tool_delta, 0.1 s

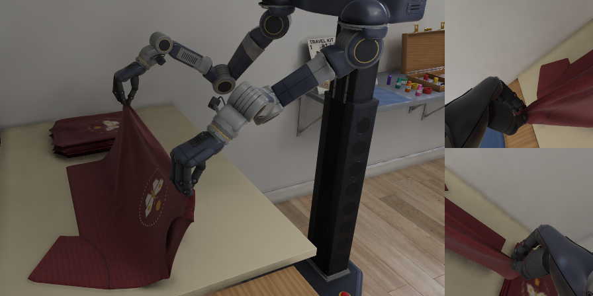R -338 474 1310, -16 99 -7, -90 -17 -41, 1, tips 15 34 125, 21 49 125, 5 52 127, -13 47 121, -28 49 110. L -85 477 757, -16 99 -7, 89 17 41, 0, tips 16 -32 124, 22 -47 125, 4 -47 125, -12 -47 122, -28 -48 110. Base. Camera 1505, 0 45 89, 100 0 0

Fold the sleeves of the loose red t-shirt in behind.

R500482506499500500499t504534484i498482491m500489494r500501500l500500500 L500518505501500500500t502470488i497516491m501508495l500500500 B500500500
